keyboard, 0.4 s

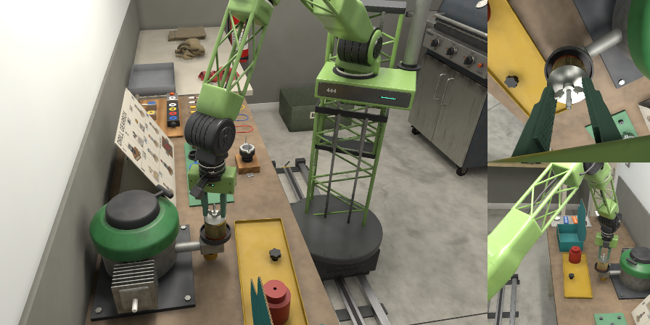R -77 677 805, 0 100 0, -99 0 13, 35. Base. Camera 842, 0 54 84, 100 0 0

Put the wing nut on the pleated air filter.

> x10
